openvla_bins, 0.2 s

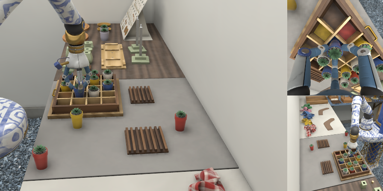R -259 -35 1334, -2 90 44, -33 -42 85, 39, tips 0 -28 146, 24 13 146, -24 13 146. Base. Camera 639, 2 -90 -44

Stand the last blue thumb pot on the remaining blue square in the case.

128 134 131 128 128 128 44 128 128 128 128 128 128 128 128 128 128 128 128
